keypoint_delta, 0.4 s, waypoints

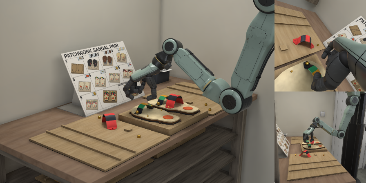R 19 576 1762, -3 100 0, -99 -3 11, 33, tips 21 20 132, 21 92 133, 8 52 89, -13 49 80. Base. Camera 673, 0 29 96, 100 -1 0

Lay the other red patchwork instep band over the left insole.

R374516430497500519502499473t500500500i500500500m500500500r500500500 B500500500
